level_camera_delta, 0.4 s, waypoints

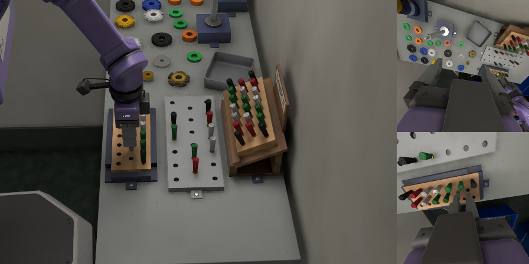R -119 1002 1022, 1 100 0, 6 0 -100, 18. L 55 742 1407, 0 100 0, 12 0 -99, 94. Base. Camera 1082, 2 69 72, 100 -3 0

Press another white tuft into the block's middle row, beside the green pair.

R501500499499500501501 L504502500500500500500 B500500500
